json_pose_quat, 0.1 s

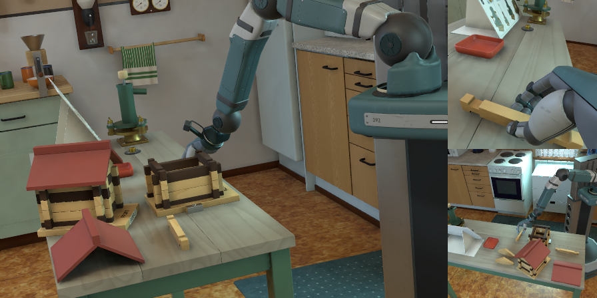R 37 -695 21, 43 -38 -82, -70 -71 -3, 11, tips 14 33 124, 24 60 125, 7 60 126. Base. Camera 1420 547 550, -76 -60 -24, -59 80 -11
{"arm": {"position": [0.037, -0.695, 0.021], "rotation": [0.099, 0.881, -0.365, 0.284], "gripper": 0.011, "thumb": [0.014, 0.033, 0.124], "index": [0.024, 0.060, 0.125], "middle": [0.007, 0.060, 0.126]}, "base": [0.000, 0.000, 0.000]}

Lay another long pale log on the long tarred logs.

{"arm": {"position": [0.040, -0.694, 0.033], "rotation": [0.097, 0.881, -0.364, 0.285], "gripper": 0.000, "thumb": [0.016, 0.043, 0.122], "index": [0.023, 0.055, 0.123], "middle": [0.006, 0.055, 0.124]}}
